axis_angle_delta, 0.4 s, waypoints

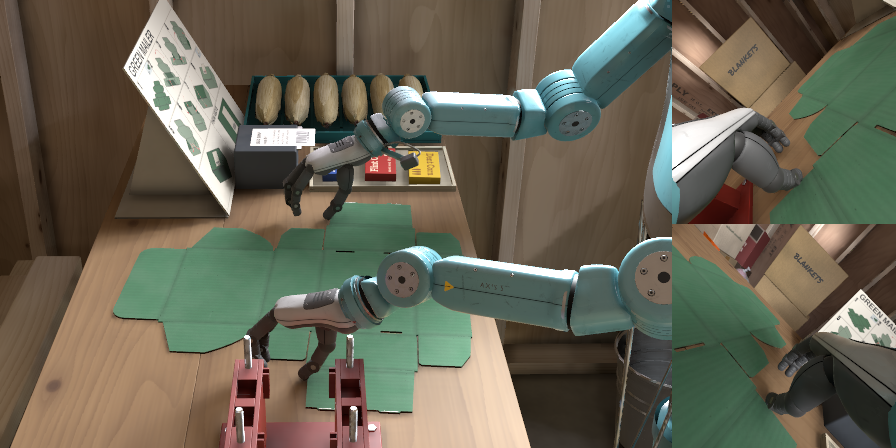R 644 -207 21, 28 5 -96, 94 17 28, 39, tips 15 23 124, 21 76 125, 4 77 125. L 673 213 21, 28 -4 -96, -95 15 -28, 39, tips 15 -23 124, 21 -76 125, 4 -76 125. Base. Camera 618 1201 772, -1 -88 -48, -100 0 0

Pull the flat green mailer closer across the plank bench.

right position: -4.5 0.2 -0.4; rotation: -0.18 0.97 -0.18 0.3; gripper: 5.1; thumb: 0.1 -1.2 0.1; index: 0.0 0.0 0.0; middle: 0.0 -0.1 0.0
left position: -6.3 0.4 -0.4; rotation: 0.05 0.99 0.09 0.3; gripper: 5.1; thumb: 0.0 1.1 0.1; index: 0.0 0.0 0.0; middle: -0.1 0.0 0.0
base: 0.0 0.0 0.0
